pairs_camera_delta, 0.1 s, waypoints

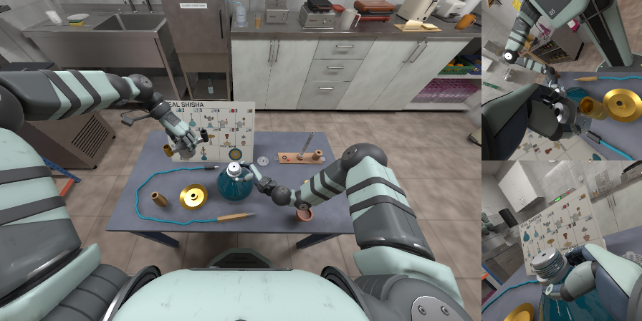R -23 47 649, -97 6 23, 9 -82 57, 50, tips 14 9 104, 17 68 105, 4 76 105, -10 85 102. L -199 -53 557, -1 57 82, -89 -38 25, 49, tips 13 -9 105, 17 -70 105, 3 -72 105, -11 -67 102. Base. Head 0 55. Camera 1405, 0 -57 -82

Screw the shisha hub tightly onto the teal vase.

R: position x=+1 y=-1 z=+0 rotation rx=+0.2 ry=+0.0 rz=+0.0 grip=-15 thumb thumb_x=-2 thumb_y=+28 thumb_z=-6 index index_x=+1 index_y=-14 index_z=-2 middle middle_x=+0 middle_y=-10 middle_z=-1 ring ring_x=+0 ring_y=-4 ring_z=+1 | L: position x=+30 y=+8 z=-6 rotation rx=-0.1 ry=+5.5 rz=+7.9 grip=-15 thumb thumb_x=+2 thumb_y=-46 thumb_z=-18 index index_x=-1 index_y=+28 index_z=-6 middle middle_x=+1 middle_y=+17 middle_z=-4 ring ring_x=+0 ring_y=+7 ring_z=-1 | base forward=+0 left=+0 turn_left=+0.0
